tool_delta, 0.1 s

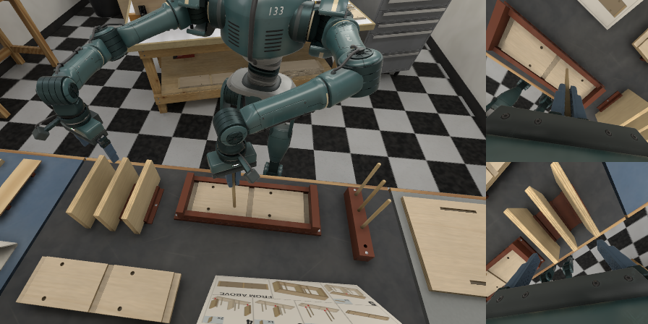R -415 558 463, -2 100 1, -87 -2 49, 110. L -20 567 361, 1 100 1, -94 1 -34, 9. Base. Camera 803, 1 80 60, 100 -1 0

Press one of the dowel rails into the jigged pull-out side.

R500500500 L475537508499500500491 B500500500
